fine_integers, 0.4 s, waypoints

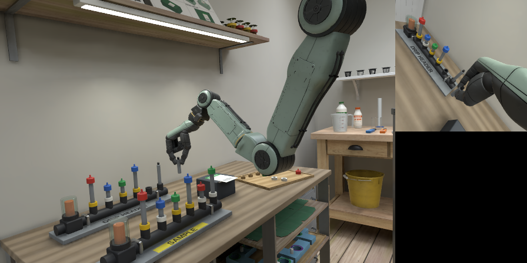R 621 -210 164, 4 0 -100, 100 7 4, 0, tips 20 43 148, 21 70 149, 8 54 75, -14 52 68. Base. Camera 102 762 378, 40 -91 -10, -92 -40 -6
62116,-21028,16394,21280,22760,443,0,1951,4321,14768,2147,7030,14943,835,5378,7530,-1386,5215,6772,0,0,0

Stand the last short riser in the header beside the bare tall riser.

70632,-15500,15907,21211,22760,551,0,2074,5697,14333,2367,5747,14525,833,5379,7518,-1385,5224,6774,13,2,0
